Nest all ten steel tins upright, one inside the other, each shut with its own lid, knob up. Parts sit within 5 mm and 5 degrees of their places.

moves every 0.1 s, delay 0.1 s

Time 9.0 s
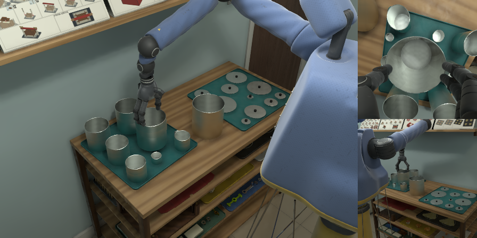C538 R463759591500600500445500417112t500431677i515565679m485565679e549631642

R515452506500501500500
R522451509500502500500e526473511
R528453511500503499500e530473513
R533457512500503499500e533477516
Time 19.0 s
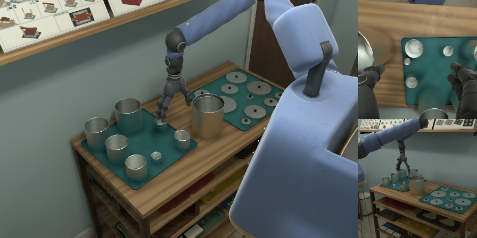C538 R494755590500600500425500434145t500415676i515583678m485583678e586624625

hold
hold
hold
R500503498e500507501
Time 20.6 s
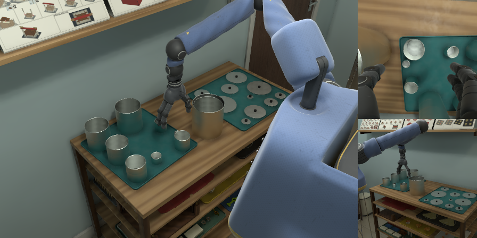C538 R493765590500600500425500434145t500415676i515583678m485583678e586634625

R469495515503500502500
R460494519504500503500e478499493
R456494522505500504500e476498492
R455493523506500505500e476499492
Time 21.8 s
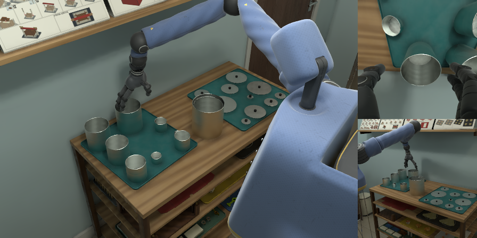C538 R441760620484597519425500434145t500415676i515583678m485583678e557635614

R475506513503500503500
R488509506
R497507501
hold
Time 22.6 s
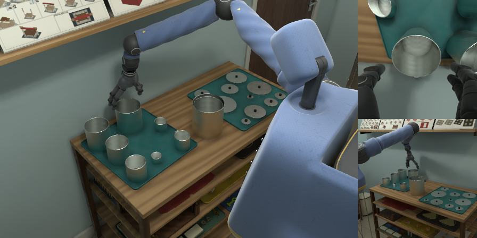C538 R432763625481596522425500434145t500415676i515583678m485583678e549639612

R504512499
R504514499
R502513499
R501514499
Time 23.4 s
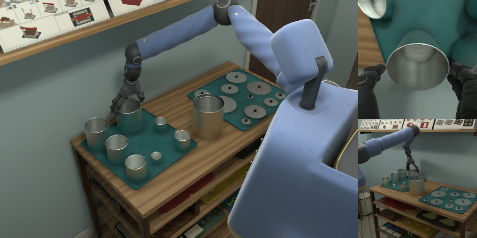C538 R433775625481596522425500434145t500415676i515583678m485583678e548645613

hold
hold
hold
hold
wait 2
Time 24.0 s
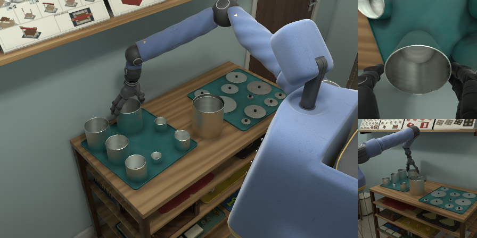C538 R433777626481596522425500434145t500415676i515583678m485583678e548647613

R500498498
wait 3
Rt500506500i500495500m500495500
hold
Ri500495500m500495500
Rt500502500i500495500m500496500
Rt500502500i500495500m500496500
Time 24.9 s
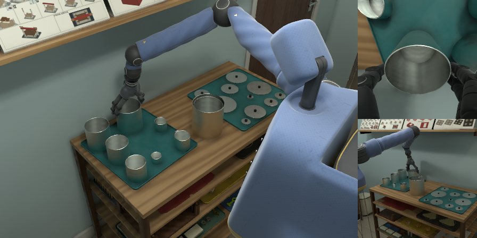C538 R433777625481596522425500434134t500421677i515578678m485577678e548647613

Rt500502500i500495500m500496500
Rt500503500i500500499m500496500
Rt500505502i500496501m500496501
Rt500518503i500485502m500486502
Rt500532502i500474502m500475502
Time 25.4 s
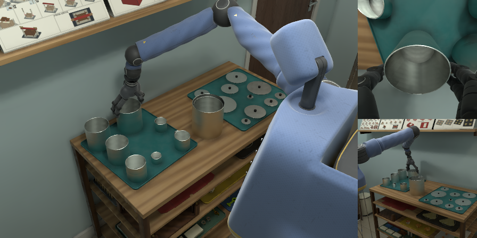C538 R433777625481596522425500434129t500423677i515575678m485574678e548647613

R501498499t500535501i500471502m500472502
R501496499t500536500i500470501m500470501
R501491498t500536500
R500484498i500470501
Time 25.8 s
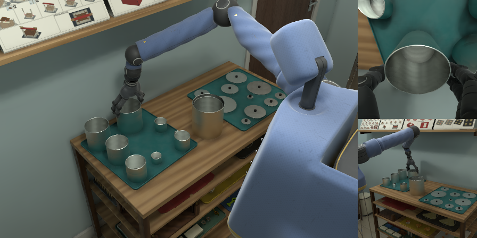C538 R433776625481596522425500434125t500425677i515573678m485573678e548647613

R503477495
R509470489e508484500
R517468481e514480502
R527472472e519480504
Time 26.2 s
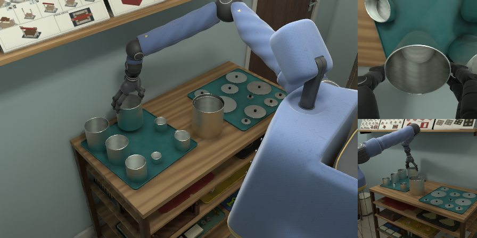C538 R436767623480596522425500434125t500425677i515573678m485573678e551642613

R533478466e521485506
R536483462e521488506
R537488461e520490506
R537492460e517492505
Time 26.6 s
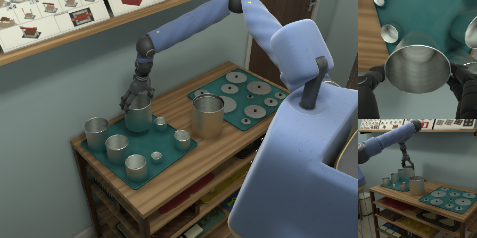C538 R450759609480595522425500434125t500425677i515573678m485573678e561633615

R537497460e514494504
R536503462e510499504
R530511468e505505504
R521520477e499512504
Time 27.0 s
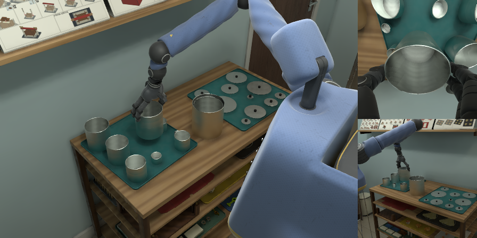C538 R464759593480595523425500434125t500425677i515573678m485573678e567629617

R512524486e496516504
R505520493e495515503
R502512497e498511503
R501504498e499506502
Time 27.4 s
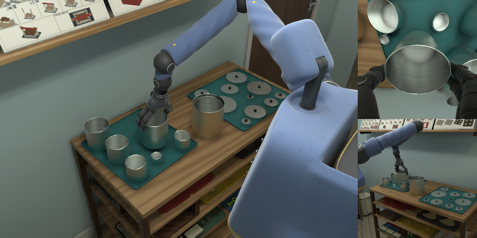C538 R469768588481596522425500434125t500425677i515573678m485573678e566634618

hold
hold
hold
R500504499
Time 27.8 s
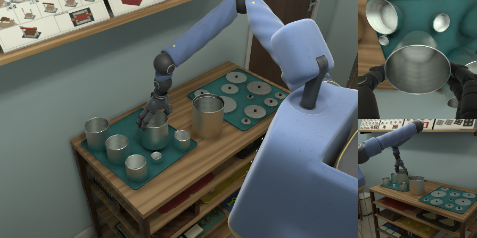C538 R469769588481596522425500434125t500425677i515573678m485573678e566635618

R500510498
R501513498
R501512498
R501508498
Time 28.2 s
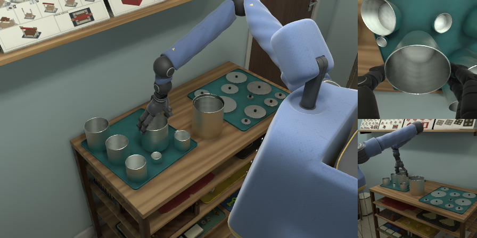C538 R469774588481596522425500434125t500425677i515573678m485573678e565638619

R500504498
R500501499
R500501499
hold
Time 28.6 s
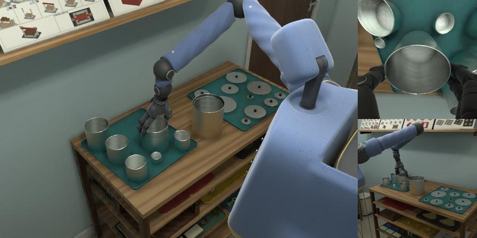C538 R469776588481596522425500434125t500425677i515573678m485573678e564640619

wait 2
R501500498t500518502i500484502m500485502
Rt500499500i500500501m500499500
Rt500499500i500502500m500502500
Rt500498500i500503500m500503500
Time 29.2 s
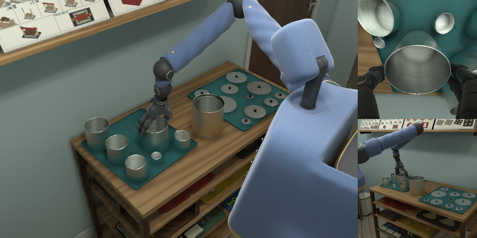C538 R469777588481596522425500434128t500424677i515574678m485574678e563640619

Rt500497500i500503500m500503500
Rt500494500i500505500m500505500
R500498499m500503500
Rt500498500m500502500
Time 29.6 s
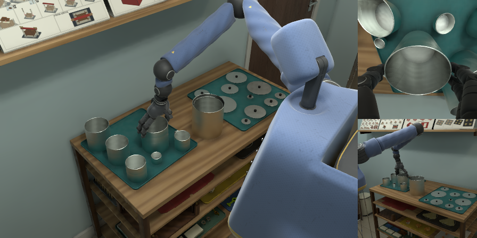C538 R469777588481596522425500434138t500419677i515579678m485579678e564640619

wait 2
R500497498
R500495498
R500488498e503493499
R500479499e505488498
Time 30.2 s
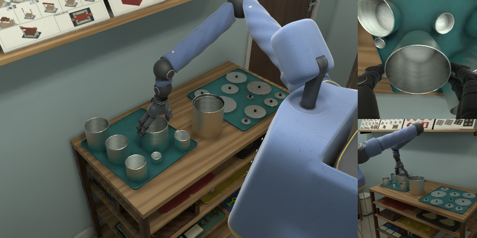C538 R469776588481596522425500434140t500418677i515580678m485580678e564640619

R500473499e507486498
R501474498e508488499
R500481499
R500490499
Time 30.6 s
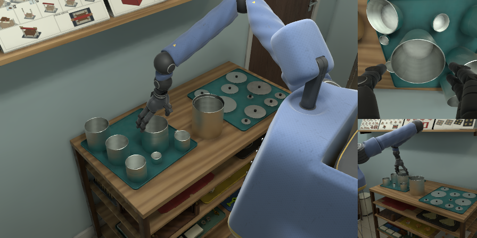C538 R469767588480596522425500434140t500418677i515580678m485580678e567634618

hold
hold
R499493498499500499500t500504500i500496500m500496500
R499489498497500497500t500512500i500488500m500488500
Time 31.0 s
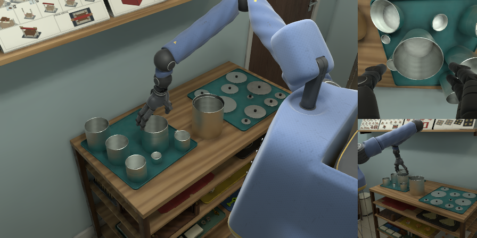C538 R469765588481596522425500434140t500418677i515580678m485580678e567633618

R498491499494500494500i500488500m500488500
R498498499492500492500t500508499i500490500m500495500
R497503500490500491500t500505499m500495500
R497506500490500491500t500496500
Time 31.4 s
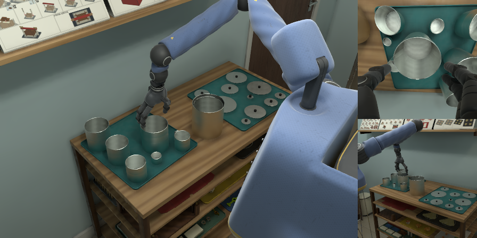C538 R468763588488598514425500434117t500430677i515568678m485569678e567632618

R498506499492500492500t500508502i500489501m500486501e489508498
R498505499494500494500t500502500i500499500m500499500e489505497
R499502498496500497500t500510500i500493500m500493500e494505499
Rt500499499i500505500m500505500
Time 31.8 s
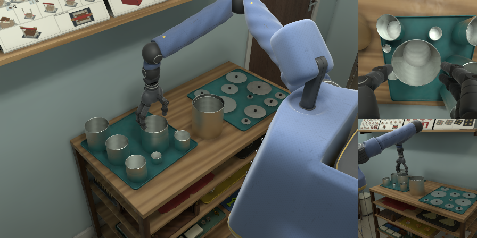C538 R467766588499600502425500434104t500434678i515561679m485561679e563635617

Ri500504500m500504500
hold
R500500499
R500504499t500499500
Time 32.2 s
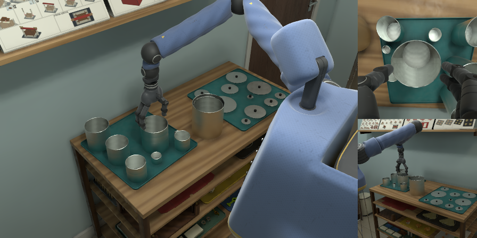C538 R468766588500600500425500434109t500434677i515565679m485565679e563635617

R500507499
R501508499
R501507499
hold
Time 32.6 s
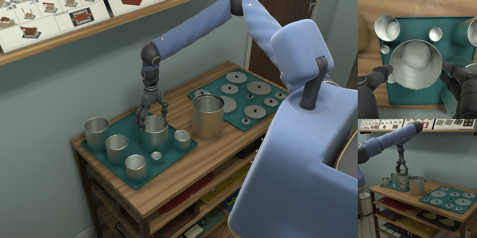C538 R468769588500600500425500434110t500433677i515565679m485566678e562637617

hold
R500499498
hold
Rt500505500i500497500m500497500
Rt500513500i500489500m500489500
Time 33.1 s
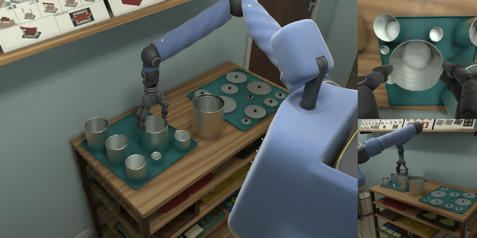C538 R468770588500600500425500434111t500433677i515566679m485566678e562638618

Rt500512500
Rt500509500i500490500m500490500
Rt500499500i500499500m500500499
Rt500503500i500497500m500498500
Rt500504500m500497500
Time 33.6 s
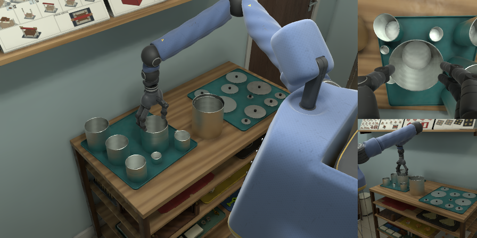C538 R468770588500600500425500434101t500437677i515561678m485560678e562638618

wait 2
Rt500512500i500491500m500491500
Rt500524499i500481500m500482500
R500500498t500533497i500474499m500474499
Rt500534496i500474498
R501499499
R501496499
R501491499
R500484498
